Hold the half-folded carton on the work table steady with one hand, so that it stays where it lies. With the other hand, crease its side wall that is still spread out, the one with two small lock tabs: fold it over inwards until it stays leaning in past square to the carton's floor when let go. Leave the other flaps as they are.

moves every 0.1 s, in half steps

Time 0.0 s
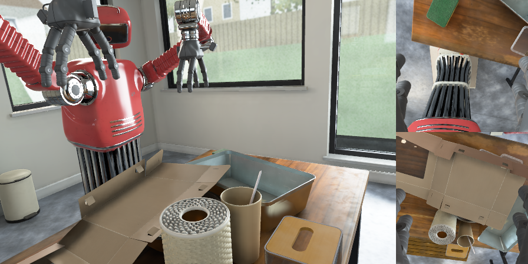C513 R443499390500600500538500592126t518426647i518574647m482574647r482426647e367452419 L495516486500600500462500407126t518574647i518426647m482426647r482574647e505471566

R498498501 L498498501
Le496490505
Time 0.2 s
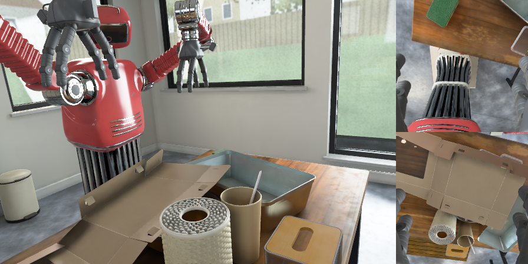C513 R443499390500600500538500592126t518426647i518574647m482574647r482426647e367452419 L495516486500600500462500407126t518574647i518426647m482426647r482574647e505471566

Le487472506
Le480462506
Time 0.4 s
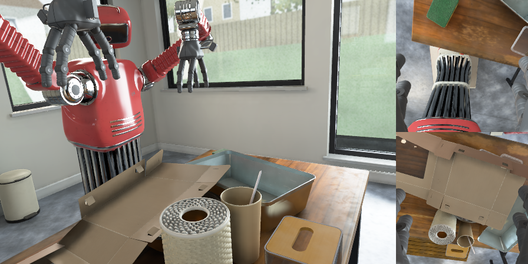C513 R443499390500600500538500592126t518426647i518574647m482574647r482426647e367452419 L495516486500600500462500407126t518574647i518426647m482426647r482574647e504468567

Le477460505
Le476462504
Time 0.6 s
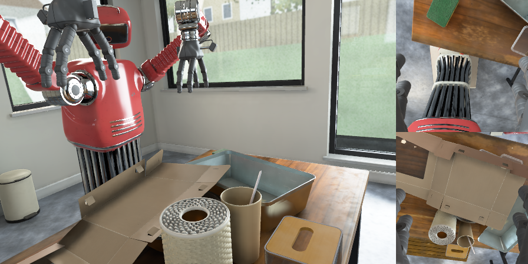C513 R443499390500600500538500592126t518426647i518574647m482574647r482426647e367453419 L495516486500600500462500407126t518574647i518426647m482426647r482574647e501464568

R502500499500496500500t500504500i500496500m500496500r500504500 L496496493496500501500e485476503
R508506497501492504500t500507500i500493500m500493500r500507500 L491498482489502502500e497494502
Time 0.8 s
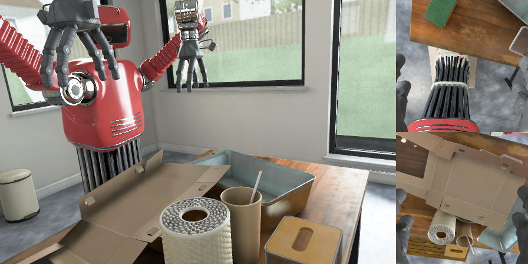C513 R443500390500600500536500593126t518429647i518571647m482571647r482429647e367453418 L495516485500600498462498408126t518574647i518426647m482426647r482574647e499461568

R519518492498484508500t500510500i500490500m500490500r500510500 L483500463481504508500e507510500
R528530488499476513500t500510500i500490500m500490500r500510500 L478502445472506512500e513520498
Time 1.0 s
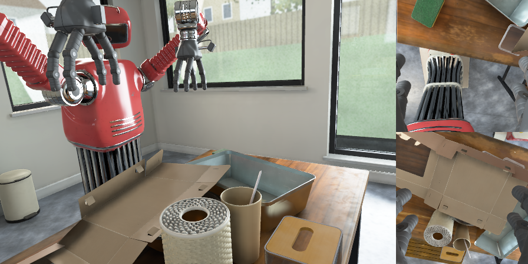C513 R446502389496600499529502596113t518435647i518564647m482564647r482436647e371452418 L492516480496599490460489409126t518574647i518426647m482426647r482574647e500461568

R538536485499472513500t500508500i500490500m500490500r500510500 L469506427466506513500
R546544482500470514500t500506500i500490500m500490500r500510500 L462508413463506513500
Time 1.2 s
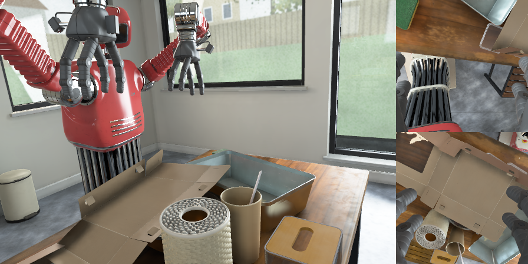C513 R450507387490600499519503598102t518441647i518558647m482558647r482442647e377452417 L489517471490597477459475412126t518574647i518426647m482426647r482574647e501464567

R551548479500468514500t500505500i500489500m500489500r500511500 L458510403463506513500
R552548477499468513500t500506500i500489500m500489500r500511500 L458512401463506513500
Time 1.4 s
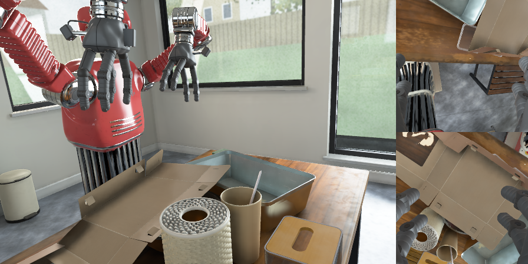C513 R456513384484599497506504600092t518444647i518552647m482552647r482448647e386453416 L484518460485592465459462417126t518574647i518426647m482426647r482574647e502468563

R552546480499470513500t500507500i500490500m500490500r500510500 L457514402464506514500
R550546481499470513500t500508500i500496500m500496500r500504500 L456516404464506514500
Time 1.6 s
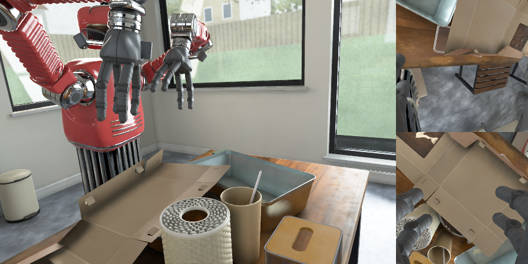C513 R462518382480598495494504600081t518449647i518546647m482546647r482454647e395454415 L479520449479586453459449424126t518574647i518426647m482426647r482574647e503474559

R552548480499470513500t500508500i500497500m500497500r500503500e577532493 L458520403463506513500e501550458
R549548480499470513500t500501500i500493499m500493499r500507499e572542489 L459524402463506513500
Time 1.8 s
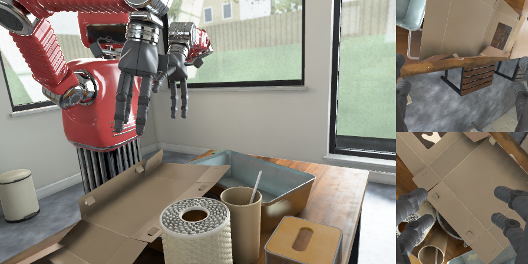C513 R467524380475597493483503598075t518453647i518545647m482545647r482455647e404458415 L474522438474578443461437433126t518574647i518426647m482426647r482574647e503479554

R546550479499470513500t500513499i500473496m500473496r500527496e570542494 L458528403463506513500
R546552482497470514500t500499500i500501500m500501500r500499500e567546496 L459530405463506513500
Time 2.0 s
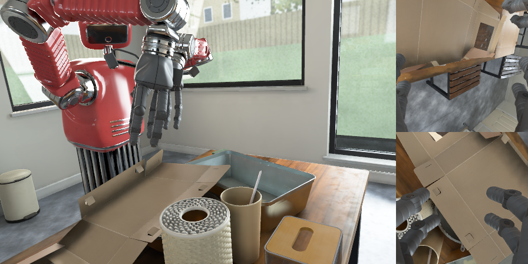C513 R472530377471595489471502596056t518459647i518531645m482531645r482469645e412462414 L470526427468568433463427443126t518574647i518426647m482426647r482574647e502486548

R544552483497470514500t500501500i500508501m500508501r500492501e565548497 L461534408463506513500
R539550484499470513500t500502500i500508501m500508501r500492501e563542504 L462540413463506513500
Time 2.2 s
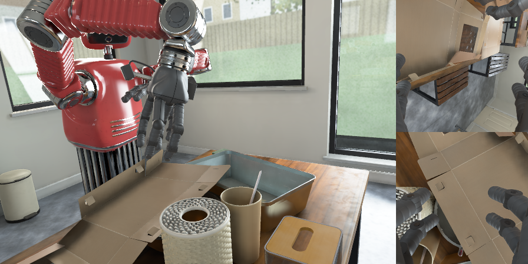C513 R476534375468594486463501593067t518456647i518538647m482538647r482462647e419468413 L467528419465560428465420451126t518574647i518426647m482426647r482574647e500495543

R534548487499470513500t500502500i500504500m500504500r500496500e556538509 L465542422463506513500
R528544491497470514500t500499500i500503500m500503500r500497500e545540504 L471542435463506513500
